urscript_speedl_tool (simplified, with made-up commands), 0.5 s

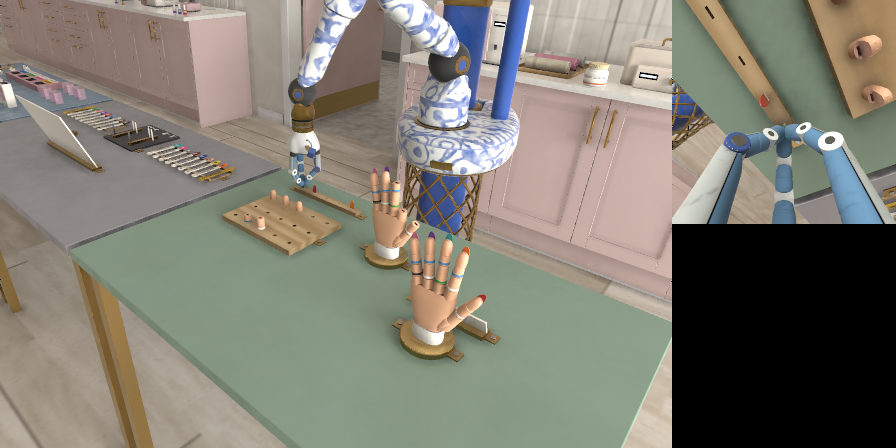R -81 584 1298, 0 100 -1, -98 0 22, 0, tips 0 -7 146, 8 5 146, -6 4 146. Base. Camera 622, 1 49 87, 100 -2 0

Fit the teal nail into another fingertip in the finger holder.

speedl(in_tool([0.005, 0.000, -0.021, 0.00, 0.00, 0.00]), a=5)
rq_move(255)
set_thumb([0.000, 0.000, 0.000])
set_index([0.000, 0.000, 0.000])
set_middle([-0.001, -0.001, 0.002])
set_base([0.000, 0.000, 0.000])
